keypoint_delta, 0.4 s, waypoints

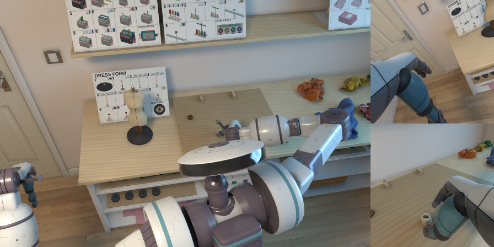R 228 1281 1148, -39 82 42, 71 -2 70, 33, tips 21 21 153, 21 94 155, 8 54 92. L -582 1044 634, 0 100 0, 38 0 -92, 119, tips 22 14 152, 30 -130 154, 6 -130 154. Base. Camera 2150, 1 73 68, 100 -1 0

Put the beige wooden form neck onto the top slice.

R493521516505499504496499496t500505500i501494500m500500500 L500500500 B500500500
